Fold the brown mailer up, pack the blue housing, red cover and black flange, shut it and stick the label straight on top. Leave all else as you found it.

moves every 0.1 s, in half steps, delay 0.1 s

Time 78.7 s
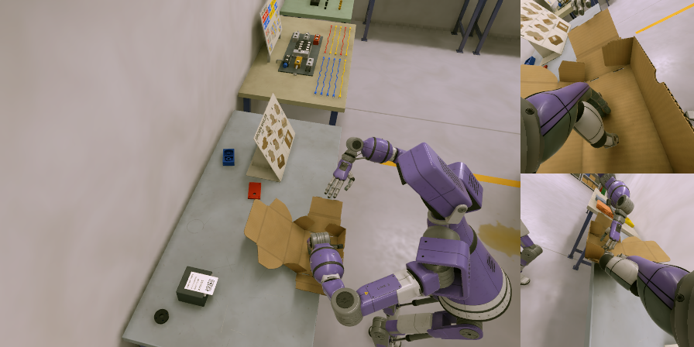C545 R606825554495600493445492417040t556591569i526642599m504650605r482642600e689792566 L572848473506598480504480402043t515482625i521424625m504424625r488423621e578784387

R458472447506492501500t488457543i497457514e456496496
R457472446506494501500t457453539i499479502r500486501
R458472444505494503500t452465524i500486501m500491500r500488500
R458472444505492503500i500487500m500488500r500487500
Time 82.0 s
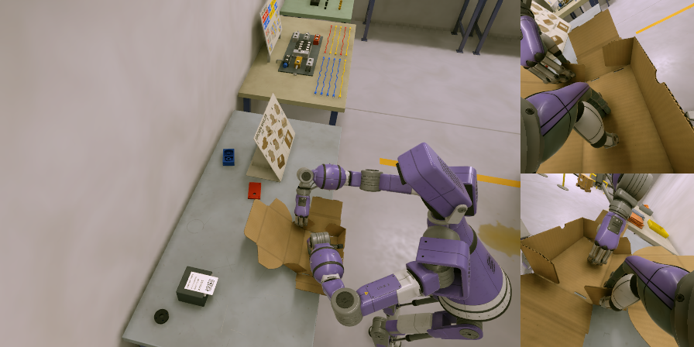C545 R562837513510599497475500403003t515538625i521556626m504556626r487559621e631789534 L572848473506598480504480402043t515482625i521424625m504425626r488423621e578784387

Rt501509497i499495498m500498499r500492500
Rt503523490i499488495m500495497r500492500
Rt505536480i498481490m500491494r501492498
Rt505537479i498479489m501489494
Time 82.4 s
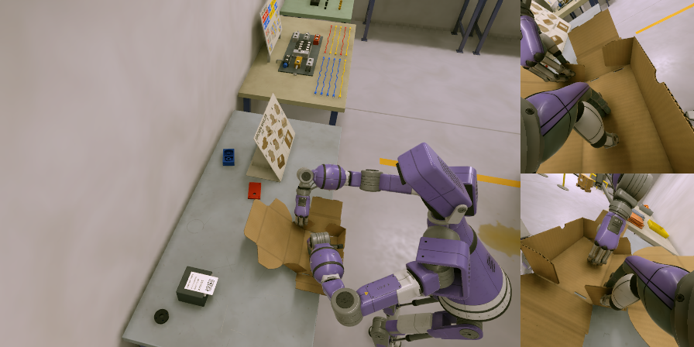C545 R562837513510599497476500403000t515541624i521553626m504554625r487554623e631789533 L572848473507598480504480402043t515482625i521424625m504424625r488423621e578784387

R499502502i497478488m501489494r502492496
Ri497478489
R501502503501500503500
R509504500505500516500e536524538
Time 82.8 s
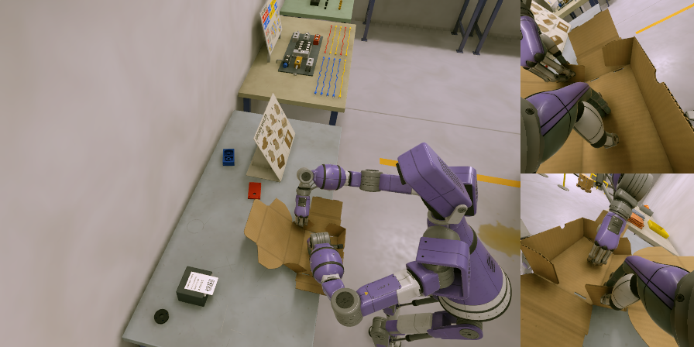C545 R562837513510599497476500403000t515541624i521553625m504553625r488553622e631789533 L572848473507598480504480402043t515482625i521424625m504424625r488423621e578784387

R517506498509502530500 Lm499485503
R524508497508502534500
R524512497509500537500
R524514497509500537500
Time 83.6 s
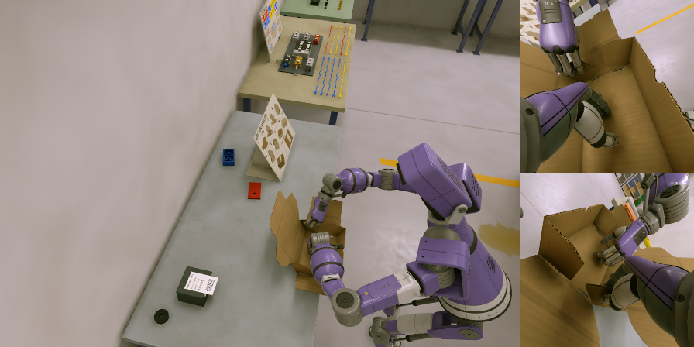C545 R569838511460591510476500403000t515542624i521553625m504554625r488553622e658804550 L572848473507598480504480402043t515482625i521424625m504424625r488423621e578785387

R520516497508500534500 Lm500486503
R512512500504500521500
Lm500486504
hold
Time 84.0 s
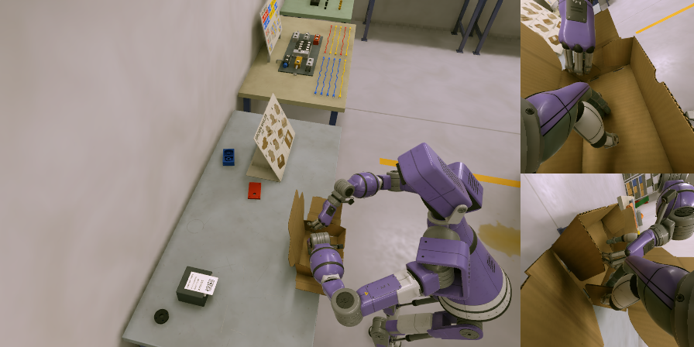C545 R572840511443581514476500403000t515541624i521553625m504553625r488553622e670809552 L572848473507598480504480402043t515482625i521424625m504424625r488423621e578785387

Li499500500
L501514494
L501492494
L502464492
L503428490m500491502
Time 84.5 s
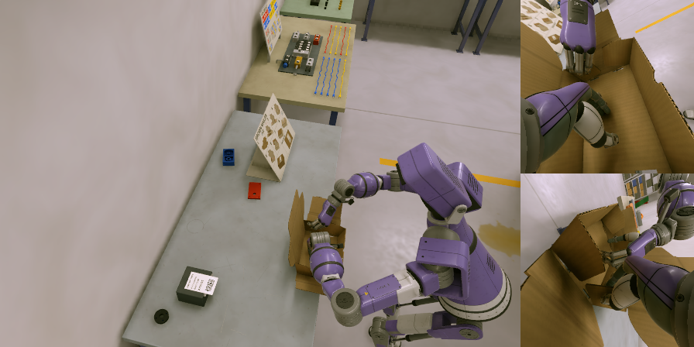C545 R572840511443581514476500403000t515542624i521553626m504553625r488553622e671809552 L573846472507597478504478402048t515482625i520424625m504415628r488423621e578784386

L503402486m500507498
Rt504535481i498477488m501490496r501493496 L505398478m500512497e497450477
L504404472502502501500m500511497e500450470
L496420454505506503500
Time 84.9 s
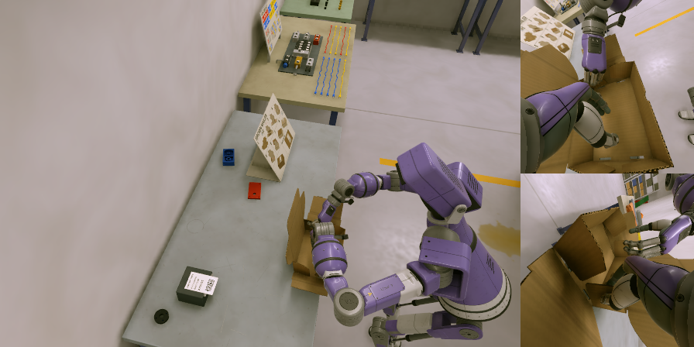C545 R572840511443581514476500403000t515542624i521553626m504553625r488552621e671809552 L573825468507597478503478403045t515482625i520424625m504420626r488423621e577776383

L489442434507508504500i501500500m500503499
L479460415512512507500
R500502500 L474476403513516510500
L472482395515516510500
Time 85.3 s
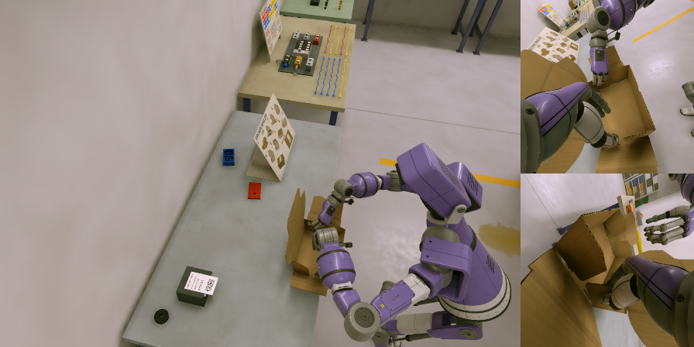C545 R572840511443581514476500403000t515541624i521553626m504553625r488551621e671809552 L570814453501599486497486401043t515482625i521424625m504424625r488423621e583769368

L472484395515516510500
L472486395515516510500
L471486397515514510500
L471488397515514510500
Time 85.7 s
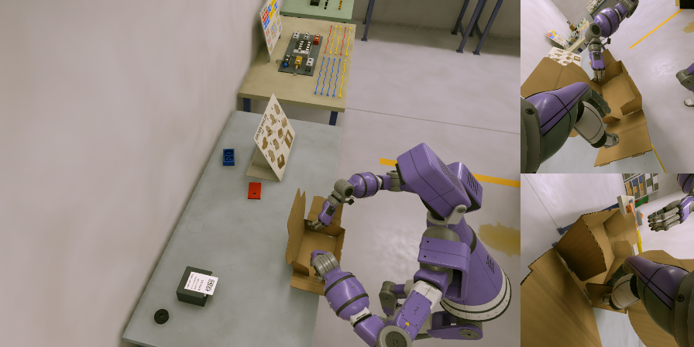C545 R572840511443581514476500403000t515541624i521553626m504553625r488551621e671809552 L564810431491600498486496401043t515482625i521424625m504424625r488423621e599765348

L472496398516514509500
L477520405517510507500
L483544415515504506500
L489564425516498504500
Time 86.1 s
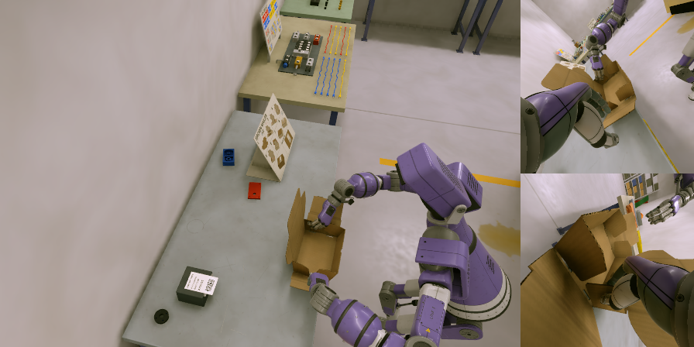C545 R572840511443581514476500403000t515541624i521553626m504553625r488551621e671809552 L558812410485598511478508403043t515482625i521424625m504424625r488423621e613759338

L493578430515496502500
L495578442513496501500
L497574460511496501500
L502574492506498501500
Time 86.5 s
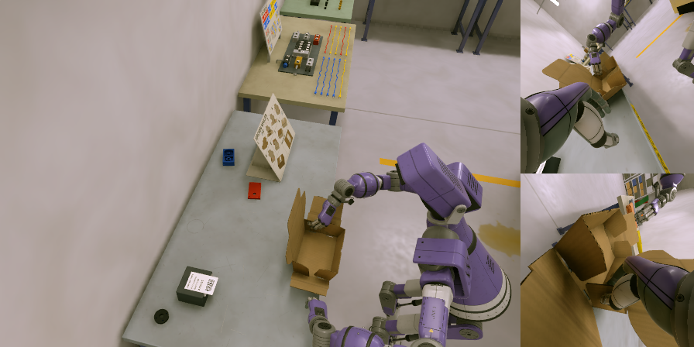C545 R572840511443581514476500403000t515541624i521553626m504553625r488551621e671809552 L557828396484596522481519404043t515482625i521424625m504424625r488423621e618758336

L506574517
L509562533
L512548544
L513526551
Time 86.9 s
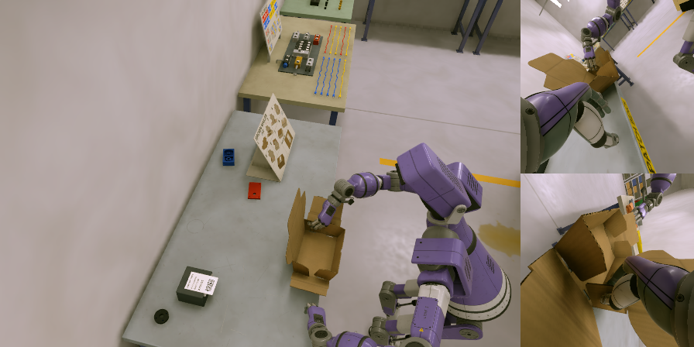C545 R572840511443581514476500403000t515541624i521553626m504553625r488551621e671809552 L558842400483596524481521404043t515482625i521424625m504424625r488423621e614762338

L513510551
L508500534
Rt503535481m500491495r501495497
hold
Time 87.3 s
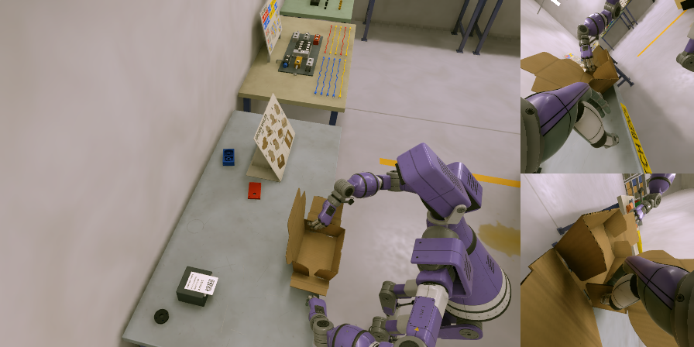C545 R572840511443581514476500403000t515541624i521553626m504553625r488551621e671809552 L560844409483596524481520404043t515482625i521424625m504424625r488423621e611764339

hold
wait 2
L501500498
hold
hold
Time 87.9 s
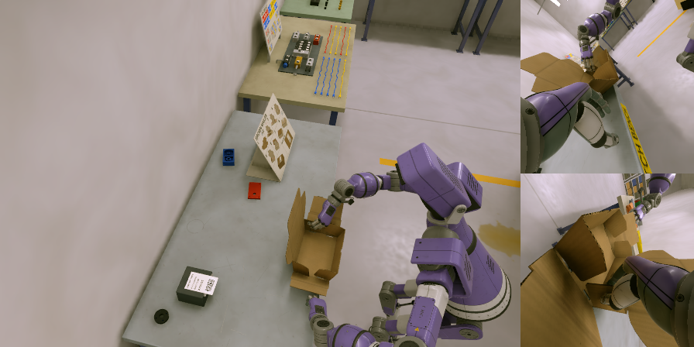C545 R572840511444581514476500403000t515541624i521553626m503552625r488552621e671809552 L560844408483596524481521404043t515482625i521424625m504424625r488423621e612764339

hold
L484492521500504500500
L471482539499510502500
L475472541498510508500
L485466531496506516500
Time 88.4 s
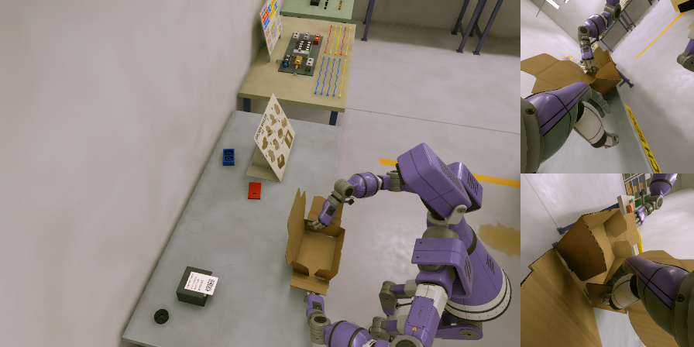C545 R572840511443581514476500403000t515541624i521553626m503552625r488552621e671809552 L558842413484596524478520405043t515482625i521424625m504424625r488423621e609766341

Rt503534481m502490494r500496498 L494464524495504522500
L496466523494502527500
L497468526495500529500
L496466532499500531500
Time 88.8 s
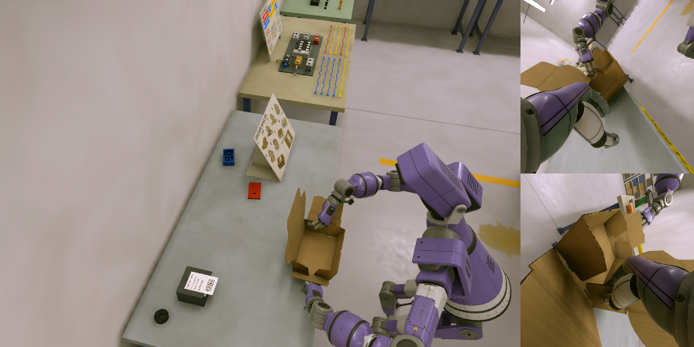C545 R572840511443581514476500403000t515541624i521553626m504552625r487552621e671809552 L555835418470593521472512405043t515482625i521424625m504424625r488423621e609764341

Ri498476488m500491495 L494466540502498533500
L495468545505498532500
L503476552505500528500
R500504500501500503500 L512486557504500521500
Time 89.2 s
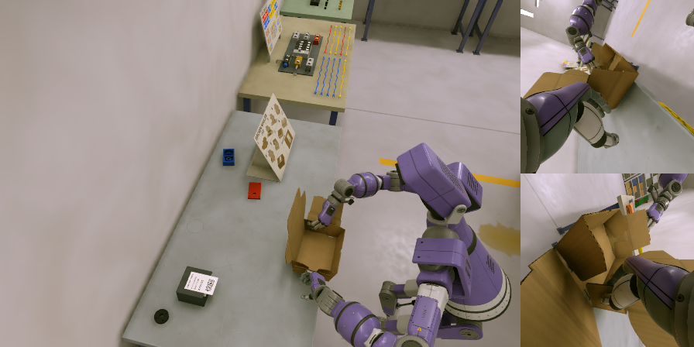C545 R572840511443581514476500403000t515541624i521553626m503552625r487551621e671809552 L553828427448583521471506405043t515482625i521424625m504425625r488423621e611763340

R505510498504500514500 L515492559506500515500
R513518498509500525500 L516496550503498511500m500499500
R516524495510500531500 L512498532
R514524496509500530500 L503500511501500503500
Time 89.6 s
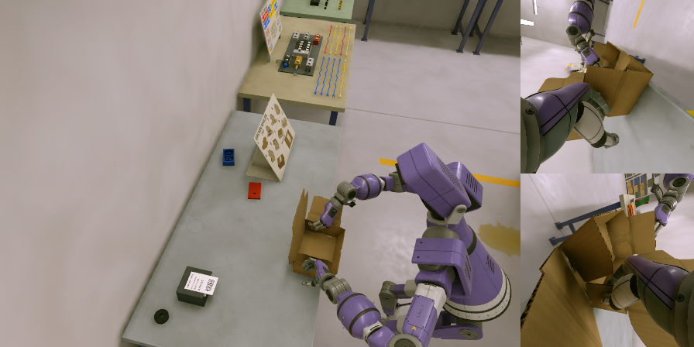C545 R573841510436575517476501403000t515541624i521553626m503552625r487551621e676811552 L555825439438575523470505405043t515482625i521424625m504425625r488423621e607766342

R508516498504500518500
R505512498503500504500
R503512499
hold
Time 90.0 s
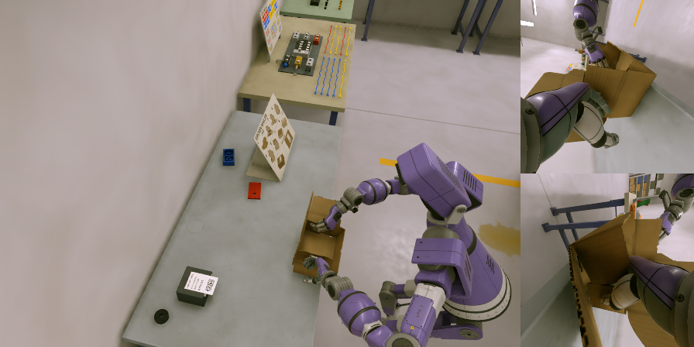C545 R574843510426564520475501403000t514541624i521553626m503553625r487552621e682814552 L556825440437574524470505405043t515482625i521424625m504424625r488423621e607766343

L501500503
L505500519501500503500m500500501
L510502535502500508500
L511504543504500509500
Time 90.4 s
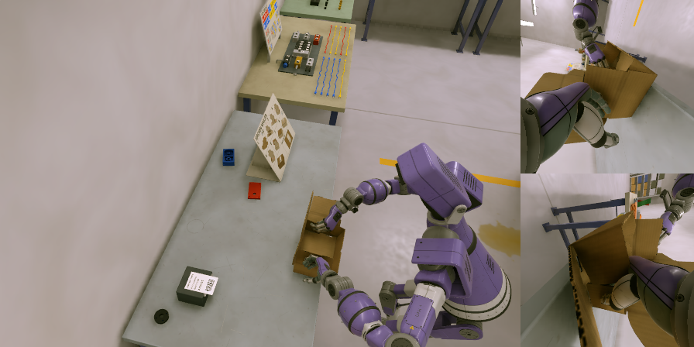C545 R574843510426564520475501403000t514541624i521553626m503552625r487552621e682814551 L556825442437574524470505405043t515482625i521424625m504425625r488423621e606767343

L510506547503500511500m500499500
L508512543501500510500
L506518542502500508500
L504528539503498506500i500492501e479536525
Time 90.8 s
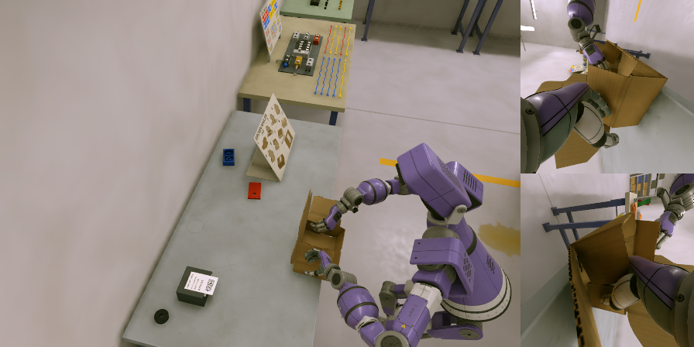C545 R574842510426564520475501403000t514541624i521553626m503552625r487552621e682814551 L558826450431568525470505405039t515482625i521431625m504425626r488423621e601772347

L502536533502498505500i500487502m500500499e482536524
Ri498475487m502491495r501497499 L497528521500500504500i501482503e489526517
L497522510i502475505e494516510
Li502471506e496510507
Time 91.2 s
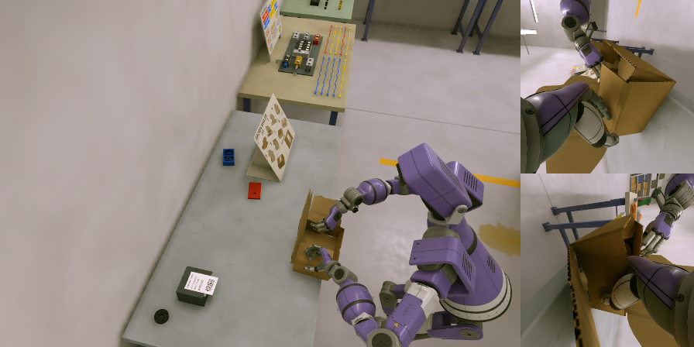C545 R574842510426564520475501403000t514541624i521554626m504552625r487551620e682814551 L559829456428564527470506405034t515482625i520443620m504424625r488423621e598778351

Li503467506
L495518504i503463505
L495506497498500495500i504459505
L493492492497500494500i505457504
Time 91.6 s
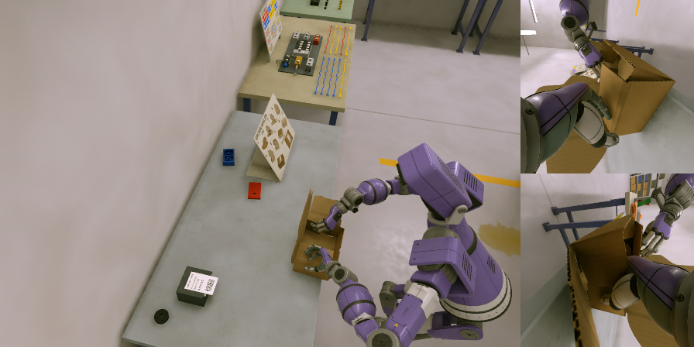C545 R574842510426564520475501403000t514541624i520554626m505552625r488551621e682814551 L559828456428564527470506405036t515482625i520439622m504424625r488423621e598778351

Rm500492496 L493482487496500491500i505463500
L495476484496500491500i506477497
L496470482497500494500i504493498
L496470482497500496500i501504501
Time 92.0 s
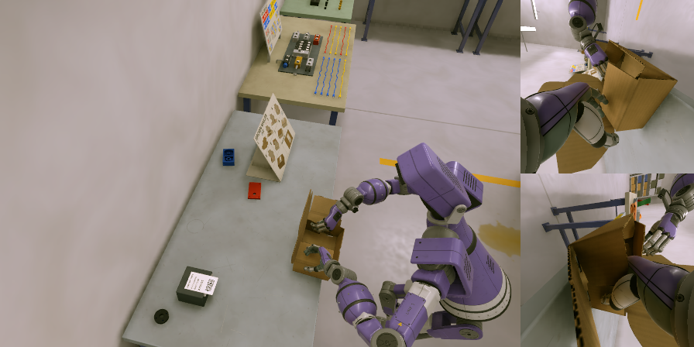C545 R574842510426564520475501403000t514541624i520554626m505552625r488551621e682814552 L558824453431568525470506405056t515482625i525398624m504424625r488423621e600773349

L497480489i499510502
L498496499i497517502
L501516507i497519501
L503532511501500503500i497515500
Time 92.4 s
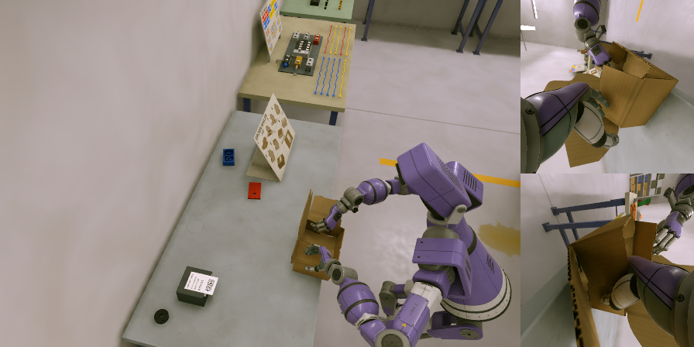C545 R574842510426564520475501403000t514541624i520554626m505552625r488551621e682814552 L558821451432569525470505405049t515482625i523412626m504424625r488423621e601770347

L503538515502500505500
L501536519503500506500i500503499
L502536522502500505500
L500540521500498504500
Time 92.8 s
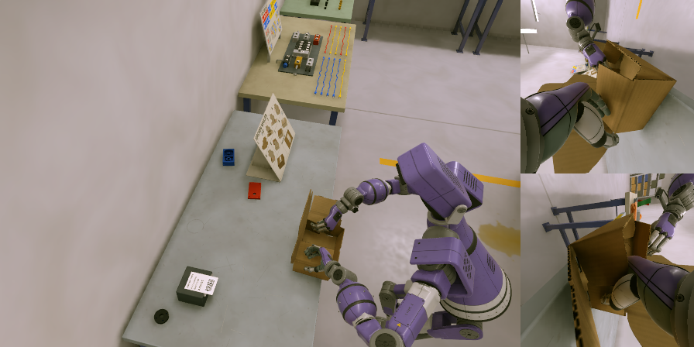C545 R574842510426564520475501403000t514541624i520554626m505552625r488551621e682814551 L559827455429565527470507405040t515482625i519430624m504424625r488423621e599774349

L498534515i502491502
L497522505i502487504
Rt505534482i498474486 Li502482505
Li503480505
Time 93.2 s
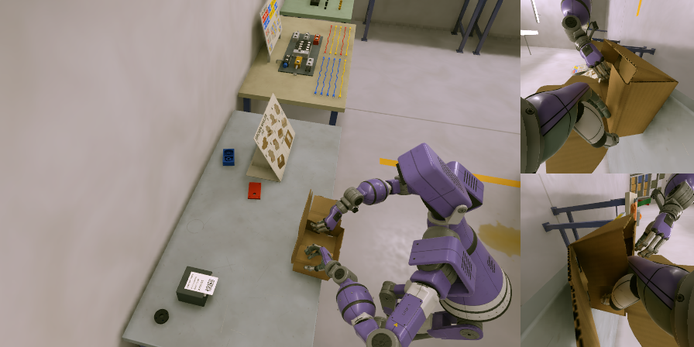C545 R574842510426564520475501403000t514541624i520554626m505552625r488551621e682814551 L559829457428563527470507405037t515482625i519436622m504424625r488423621e598778351

Li503477504
Li505477503
Li506478501
Li507485500
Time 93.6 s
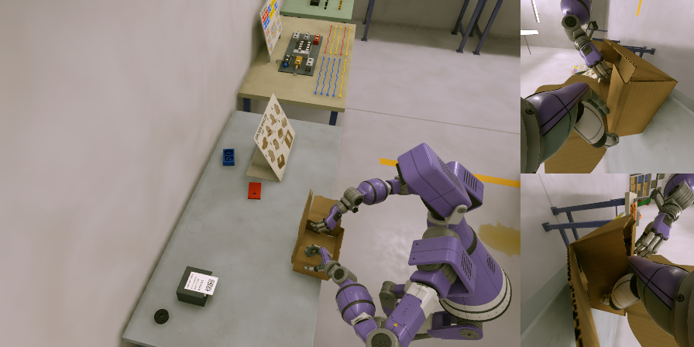C545 R574842510426564520475501403000t515541624i521553626m505552625r488551621e682814551 L559829457428564527470507405045t515482625i519419626m504424625r488423621e598778351

Li506494500
L500512500496500500500i506499500
Li506502500
Li506505500
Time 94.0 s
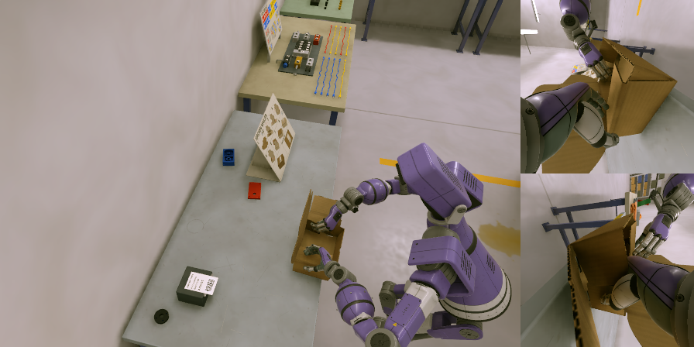C545 R574842510426564520475501403000t515541624i521553626m505552625r488551621e682814552 L559830457428563527470507405049t515482625i521413626m504424625r488423621e598779351

Li505506500
Li504508500
Li504510500
Li503511500
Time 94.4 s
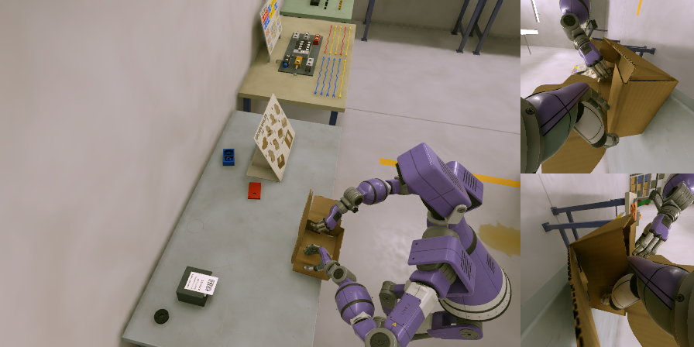C545 R574842510426564520475501403000t515541624i521553626m505552625r488551621e682814552 L559830458428563527470507405048t515482625i522414626m504424625r488423621e598779352

Li503513500
Li503514500
Li502515499
Li502516498
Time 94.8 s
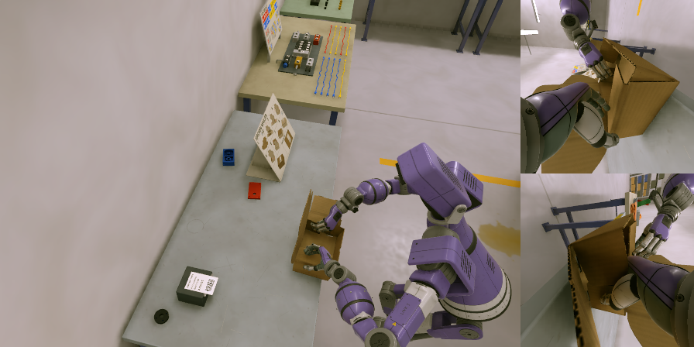C545 R574842510426564520475501403000t515541624i521553626m505552625r488551621e682814552 L559830458428563527470507405047t515482625i522417626m504424625r488423621e598779352

Li502517498
Li502517498
hold
L498516492i501516497
L497534496492500493500i501517497
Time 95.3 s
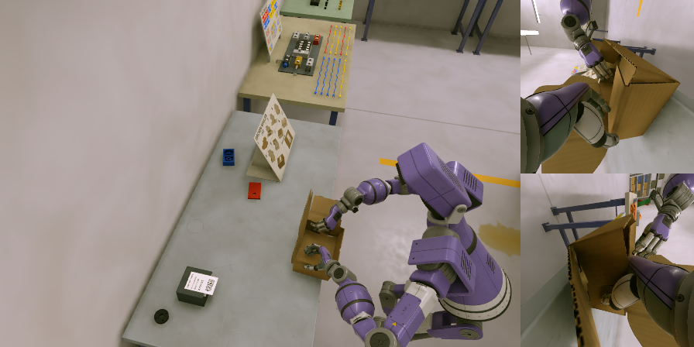C545 R574842510426564520475501403000t515541624i521553626m505552625r488551621e682814552 L559830458428563528470508405045t515482625i522421626m504424625r488423621e598779352

L497552498491500488500
L490562490486498483500
L482572479481498480500i504512499
L477584476474496485500
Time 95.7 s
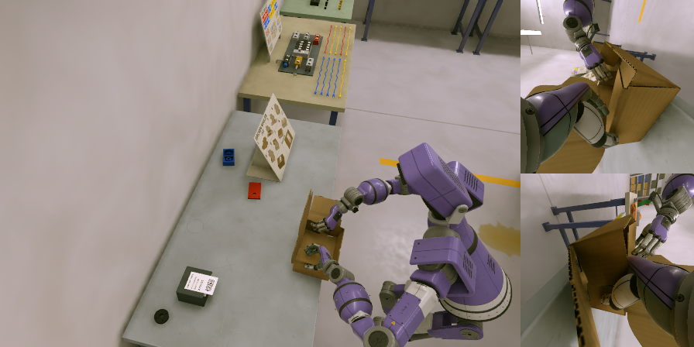C545 R574842511425563520475501403000t515541624i521553626m505552625r488551621e682814551 L560832460433568530468510406042t515482625i516426623m504424625r488423621e596780353

R496504500500500500500 L495502502499498502500i507511500
Li509512501
R497504501 Li507512500
Li504506500
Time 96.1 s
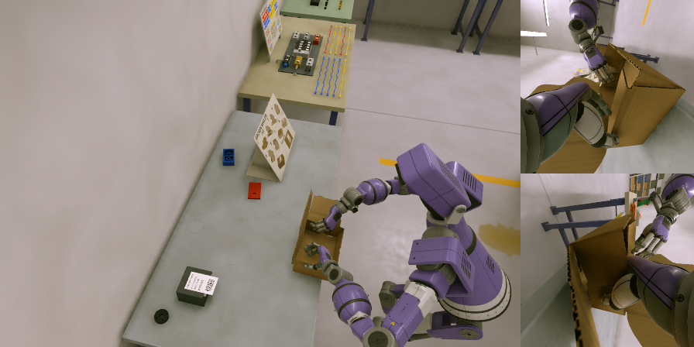C545 R574842510425563520475501403000t515541624i521553626m505552625r488551621e682814552 L560831460434568533467513406041t515483625i522431625m504424625r488423621e597779353

Li503504500
Li503502500
Rt504528486i498478489m500494497r500498499 L496514495i503500500
Rt502521491i498483491m500497498r500499500 L496506495t499498499i502499500
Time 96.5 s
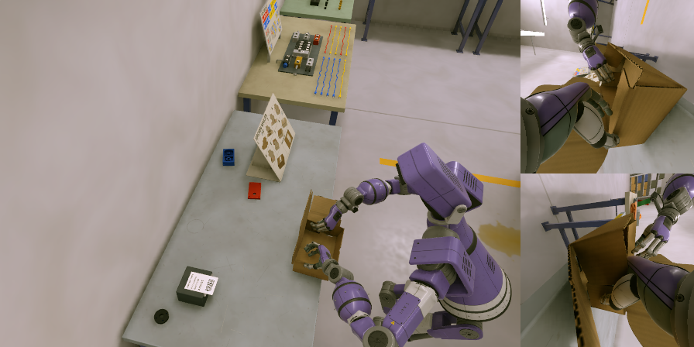C545 R574842511425563520475501403000t515541624i521553626m505552625r488551621e682814552 L560830461433567532468512406041t515483625i524431625m504424625r488423621e596779353

Rt501513495i499486494m500499499r499500500 L496504495i502498500
Rt501511497i499489496m500499500 L497504496i501498500
R497508501499500497500t500509497i498492497 Lt500501500i501497500
R496514500500500496500t500508498i498493497m499500500r500501500 Li500497500
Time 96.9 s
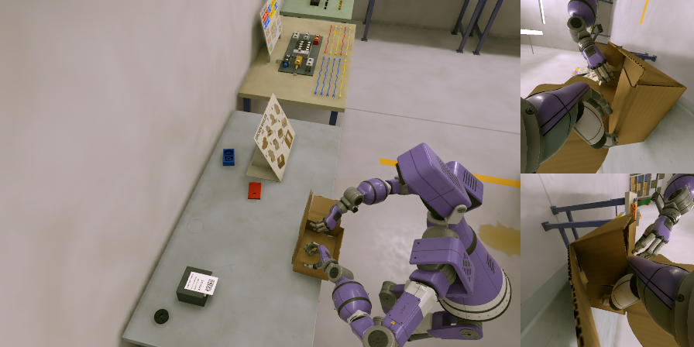C545 R574842511425563520475501403000t515540625i522553626m504553625r487552621e682814552 L559830460433568530468511406040t515482624i525428625m504424625r488423621e596778353

R493520501498500495500t500507498i499494498 Li500496500
R491524504498500495500t500506498r501500500 Li499496501
R488522505498500495500t501506498i500495498
R487520507499500493500t502505498m501500500 Li499496501
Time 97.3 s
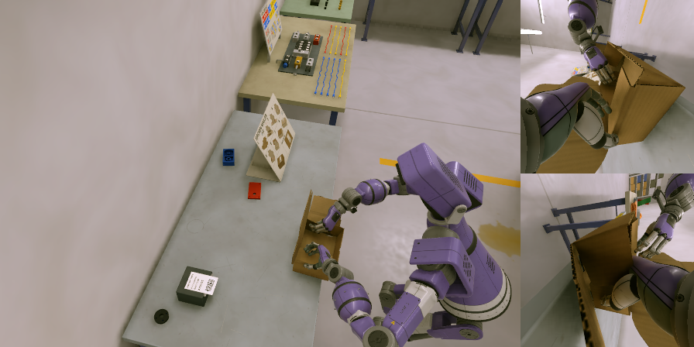C545 R573845511427566520475501403000t514539625i521553626m503553625r487552621e681814551 L559830460433568530468510406043t515482624i523425625m504424625r488423621e596778353

R485522506499500493500i500496498 Li499497500
R485522506498500495500t502505499 Li498498500
R489520503i500497499
R495514502500498500500
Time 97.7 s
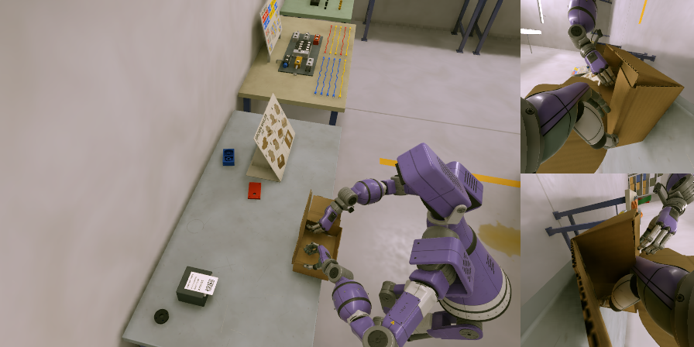C545 R571847512431570519474501403000t515538625i521553625m504553625r488552621e678814551 L559830460433568530468510406045t515483624i521422626m504424625r488423621e596778353

Li500501500
hold
hold
Rt501507498i500496499m500499499 L499514502499500502500t501499501i500501500
Rt501512496i499493498m500498499 L499526502496498503500i500502500
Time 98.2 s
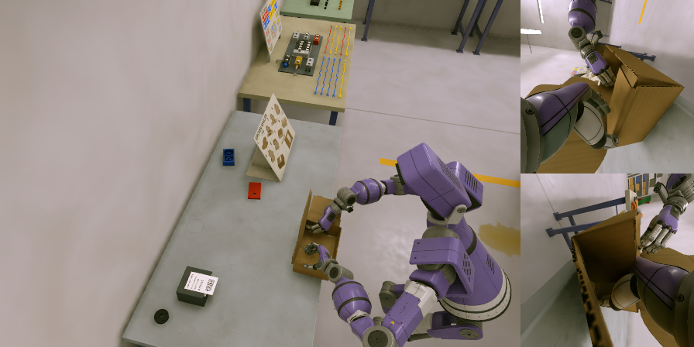C545 R570848512431570518475501403000t515539625i521554625m504553625r488552621e677813551 L559830460433568530468510406045t515483624i520422626m504424625r488423621e596778353

Rt502518493i499489496m500496498r500499500 L497532501495498504500
Rt502518493 L497528501495498504500t501498500
L498518499i501501500
Ri499489495r500498499 L498506499499500502500
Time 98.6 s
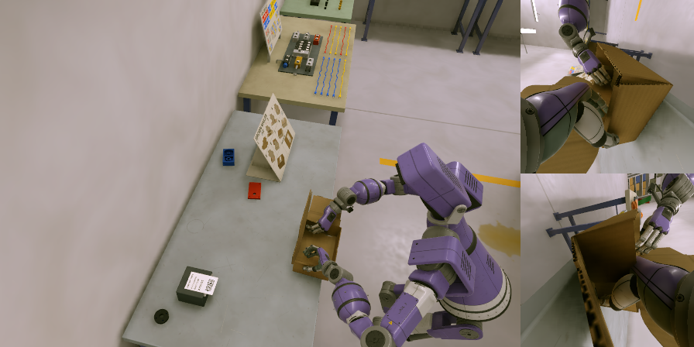C545 R570848512431570518475501403000t515540624i521553626m504553625r488552621e677813551 L559836460431567527469506405044t515483625i520424626m504424625r488423621e596782355

hold
L500502500t500500499
hold
L498504499498500499500
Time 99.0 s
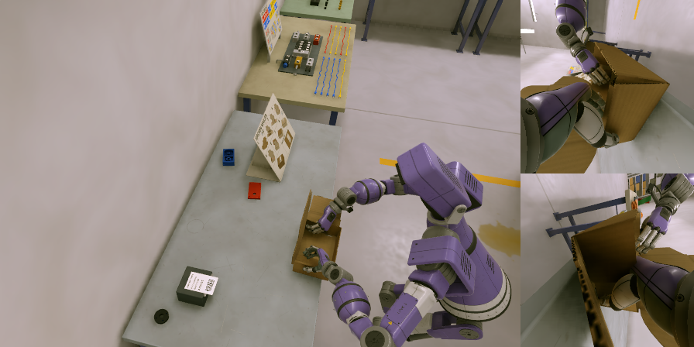C545 R570848512431570518475501403000t515540624i522553625m504552625r487551621e677813551 L559836460430567527469506405043t515482624i521424626m504424625r488423621e596783355

L492516493494500490500
L485530490491500483500
L484536491485500490500
L490538494482500499500i500500499
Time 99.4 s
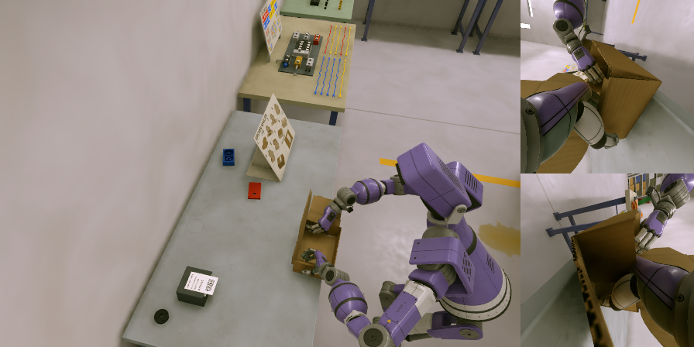C545 R570848512431570518475501403000t515540624i522553625m504552625r487551621e677813551 L557841458436573523469503405043t515482624i521424626m504424625r488423621e595781356

L495534497486500504500
L497530496494500503500
L499518497
L497512496499500502500i500501500
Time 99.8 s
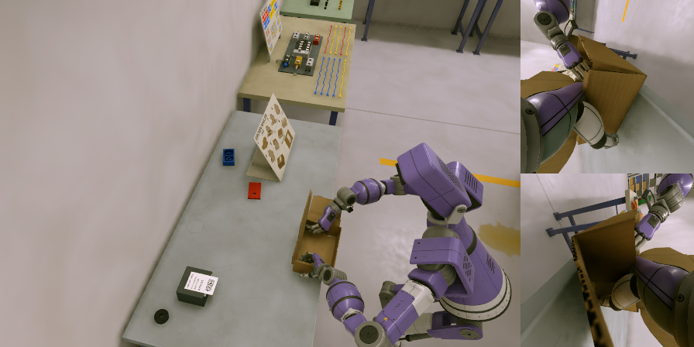C545 R570848512431570518475501403000t515540624i522553625m504552625r487551621e677813551 L556846458435574518469496405044t515482624i521423625m504424625r488423621e593783358

hold
Li500502500
L497510496499500502500t500498501i500499501m500502501r500502500
L495508497493498496500t500496501m500504501r500505500
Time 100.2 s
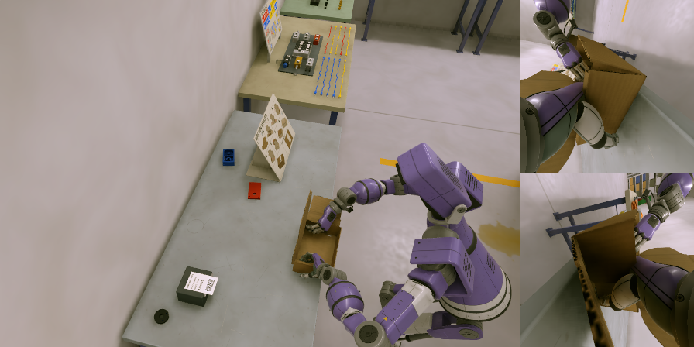C545 R570848512431570518475501403000t515540624i522553625m504552625r487551621e677813551 L557847458435574517469495405043t515482624i521423625m504424625r488424621e593783359

L492506498488498489500m500505500
L492502498485498485500t499495500m500501500r500505500
L493498501485496482500t499494500r500505500e477478521
L495498502483496481500r500505500
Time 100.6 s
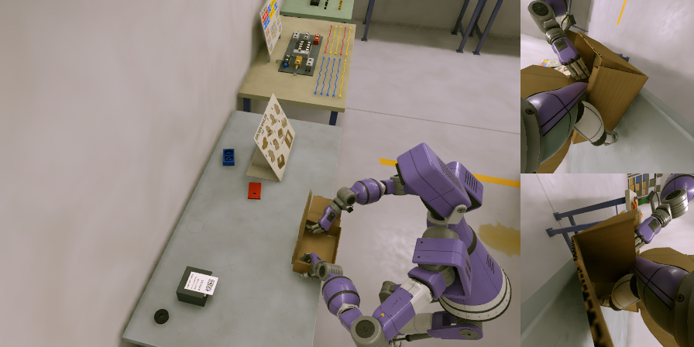C545 R570848512431570518475501403000t515540624i522553625m504552625r487551621e677813551 L556847457443582509470489405038t515477625i521422626m504427626r488430621e590781361

L496498500481496480500t500495500r500505500
L496498500481496480500t500495500r500499500
L496498500485498482500t500495500
L497500501491498488500t500495500
